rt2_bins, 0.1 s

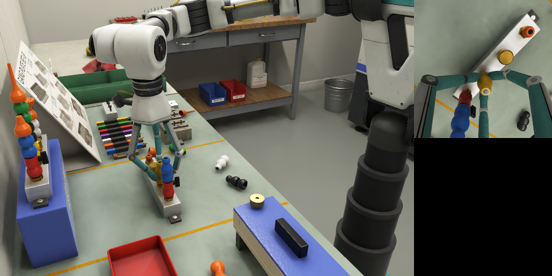R 561 -183 63, -4 -2 -100, -100 -9 4, 15, tips 0 -11 198, 12 8 199, -13 9 199. Base. Camera 796 452 510, -44 -77 -47, -87 50 -1

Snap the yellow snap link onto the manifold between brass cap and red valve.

0 128 128 128 128 128 128 230 128 127 128 129 129 128 127 129 128 128 128 128
